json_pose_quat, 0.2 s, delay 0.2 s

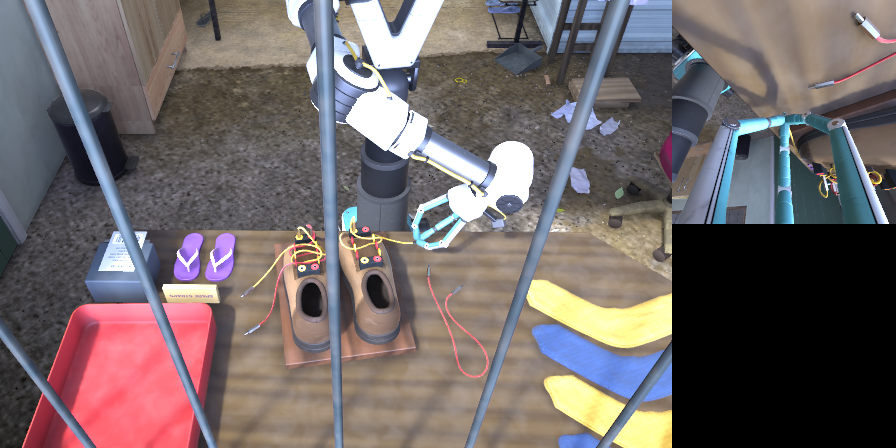R 424 -8 840, -22 -48 -85, 53 -79 32, 0, tips 0 -4 199, 6 5 198, -4 3 199. Base. Camera 1298 -304 1835, -69 8 -72, 14 99 -2
{"arm": {"position": [0.424, -0.008, 0.840], "rotation": [0.215, 0.930, 0.243, -0.174], "gripper": 0.000, "thumb": [0.000, -0.004, 0.199], "index": [0.006, 0.005, 0.198], "middle": [-0.004, 0.003, 0.199]}, "base": [0.000, 0.000, 0.000]}

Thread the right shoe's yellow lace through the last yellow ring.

{"arm": {"position": [0.424, -0.006, 0.822], "rotation": [0.214, 0.930, 0.244, -0.171], "gripper": 0.003, "thumb": [0.000, 0.006, 0.195], "index": [-0.005, -0.003, 0.193], "middle": [0.009, -0.005, 0.193]}}
